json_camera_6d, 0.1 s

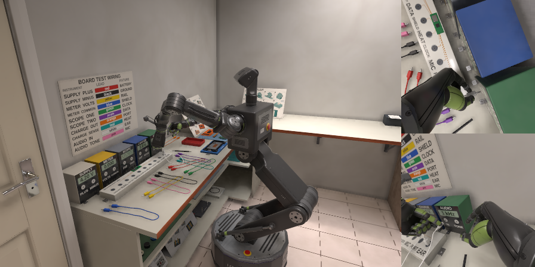R -203 4 1725, -42 78 -47, -91 -32 28, 12, tips 15 28 124, 15 66 125, 6 43 74, -10 41 66, -22 39 60. L -275 79 1614, -5 40 92, 28 -87 40, 0, tips 14 -36 124, 16 -57 125, 7 -45 63, -10 -43 56, -22 -42 51. Base. Camera 665, -2 -95 -32
{"right": {"position": [-0.203, 0.004, 1.725], "rotation": [-0.067, -0.545, -0.836, -0.906, -0.318, 0.280], "gripper": 0.012, "thumb": [0.015, 0.028, 0.124], "index": [0.015, 0.066, 0.125], "middle": [0.006, 0.043, 0.074], "ring": [-0.010, 0.041, 0.066], "little": [-0.022, 0.039, 0.060]}, "left": {"position": [-0.275, 0.079, 1.614], "rotation": [-0.959, -0.276, 0.065, 0.279, -0.874, 0.397], "gripper": 0.000, "thumb": [0.014, -0.036, 0.124], "index": [0.016, -0.057, 0.125], "middle": [0.007, -0.045, 0.063], "ring": [-0.010, -0.043, 0.056], "little": [-0.022, -0.042, 0.051]}, "base": [0.000, 0.000, 0.000]}

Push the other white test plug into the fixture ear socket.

{"right": {"position": [-0.203, 0.004, 1.725], "rotation": [-0.067, -0.546, -0.835, -0.906, -0.318, 0.280], "gripper": 0.012, "thumb": [0.015, 0.028, 0.124], "index": [0.015, 0.066, 0.126], "middle": [0.006, 0.043, 0.074], "ring": [-0.010, 0.040, 0.066], "little": [-0.022, 0.039, 0.059]}, "left": {"position": [-0.275, 0.079, 1.615], "rotation": [-0.959, -0.277, 0.062, 0.279, -0.875, 0.396], "gripper": 0.000, "thumb": [0.016, -0.045, 0.121], "index": [0.018, -0.048, 0.122], "middle": [0.007, -0.045, 0.063], "ring": [-0.010, -0.043, 0.056], "little": [-0.022, -0.042, 0.051]}, "base": [0.000, 0.000, 0.000]}
